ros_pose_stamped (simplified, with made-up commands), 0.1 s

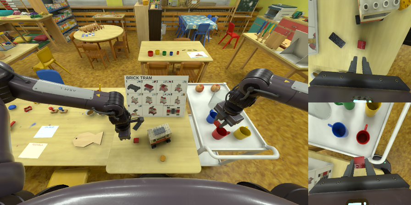R 402 -357 168, 3 -7 -100, -93 -36 0, 30. L 370 143 88, 0 0 -100, -99 -11 0, 15. Base. Head -1 50. Camera 132 -2 669, 64 -1 -77, -1 -100 0
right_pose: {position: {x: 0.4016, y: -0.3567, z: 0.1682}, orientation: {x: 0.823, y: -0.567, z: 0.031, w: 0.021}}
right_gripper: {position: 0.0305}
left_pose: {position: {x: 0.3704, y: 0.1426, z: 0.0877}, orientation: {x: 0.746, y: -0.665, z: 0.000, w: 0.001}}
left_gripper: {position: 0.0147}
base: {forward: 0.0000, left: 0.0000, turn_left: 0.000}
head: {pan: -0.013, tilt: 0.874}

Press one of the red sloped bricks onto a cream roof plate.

right_pose: {position: {x: 0.4013, y: -0.3045, z: 0.1703}, orientation: {x: 0.822, y: -0.568, z: 0.029, w: 0.018}}
right_gripper: {position: 0.0002}
left_pose: {position: {x: 0.3703, y: 0.1450, z: 0.0822}, orientation: {x: 0.736, y: -0.676, z: 0.000, w: 0.000}}
base: {forward: -0.0001, left: 0.0000, turn_left: 0.000}
